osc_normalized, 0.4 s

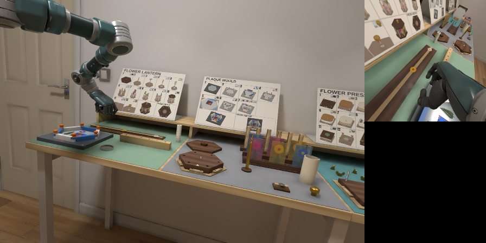R 581 -128 102, 28 13 -95, 17 -98 -8, 18, tips 17 24 106, 17 70 108, 6 43 74, -10 40 66, -21 39 59. Base. Camera -366 -767 334, 95 24 -20, 26 -96 10

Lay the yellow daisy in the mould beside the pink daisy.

[0.353, -0.333, -0.159, -0.108, 0.113, -0.229, 0.63, 0.000, 0.000, 0.000, 0.000, 0.000, 0.000, 0.000, 0.000, 0.000, 0.000, 0.000, 0.000, 0.000, 0.000, 0.000, 0.000, 0.000, 0.000]
